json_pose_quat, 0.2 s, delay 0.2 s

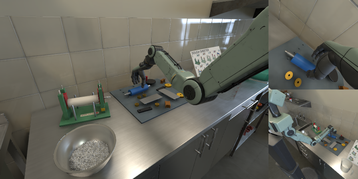R 693 -296 79, 0 0 -100, 97 -24 0, 59, tips 19 17 148, 27 95 150, 5 95 150, -17 96 145. Base. Camera 209 378 448, 55 -71 -45, -79 -61 -2
{"arm": {"position": [0.693, -0.296, 0.079], "rotation": [0.002, -0.787, -0.617, 0.000], "gripper": 0.059, "thumb": [0.019, 0.017, 0.148], "index": [0.027, 0.095, 0.150], "middle": [0.005, 0.095, 0.150], "ring": [-0.017, 0.096, 0.145]}, "base": [0.000, 0.000, 0.000]}

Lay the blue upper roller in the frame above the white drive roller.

{"arm": {"position": [0.693, -0.296, 0.047], "rotation": [0.001, -0.790, -0.613, -0.001], "ring": [-0.016, 0.096, 0.145]}}
